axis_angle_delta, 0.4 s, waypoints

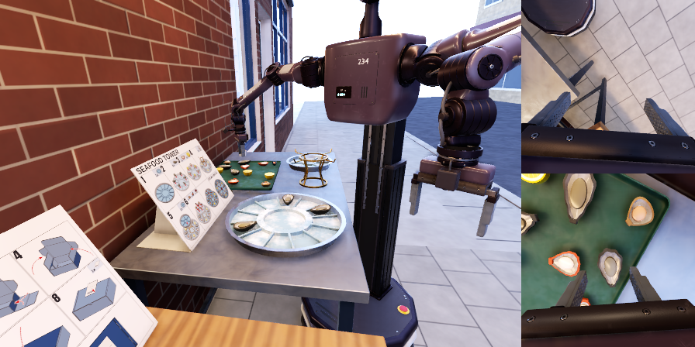R 90 -756 79, 0 1 -100, -36 -93 -1, 63. L 380 388 198, 0 0 -100, 0 100 0, 110. Base. Camera 973 535 482, -59 -74 -33, -77 63 -5

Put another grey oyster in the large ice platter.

right position: -0.4 -0.5 0.0; rotation: -0.97 0.19 -0.14 0.3
left position: 0.0 0.0 0.0; rotation: -0.79 -0.58 0.21 0.1
base: 0.0 0.0 0.0
